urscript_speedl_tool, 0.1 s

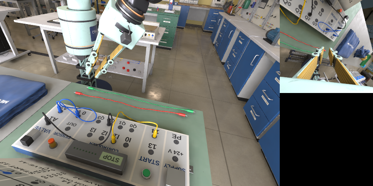R -154 280 496, -53 84 8, -84 -50 -21, 24. Camera 1279, 5 61 79, 100 -8 0

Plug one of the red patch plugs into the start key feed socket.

speedl(in_tool([-0.042, -0.016, 0.052, -0.10, -0.20, -0.63]), a=5)
rq_move(221)
